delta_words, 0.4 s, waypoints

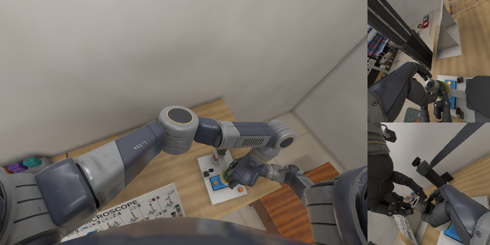R 199 674 146, -89 7 -45, -46 -3 89, 17, tips 17 24 124, 18 67 125, 6 45 63, -10 43 56, -22 41 51. L 191 638 137, 0 100 7, 61 -6 79, 44, tips 16 -17 124, 24 -76 126, 6 -76 125, -10 -41 60, -21 -40 54. Base. Head 0 60. Camera 854, 0 87 49, 100 0 0

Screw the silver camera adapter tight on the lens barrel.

R left 1 tipaway 0 close 15t498530489i502471488m500500500r500500500l500500500 L left 1 down 1 ccw 6 open 3t500501500i500498500m500498500r500500503l500500504 B500500500 E500500
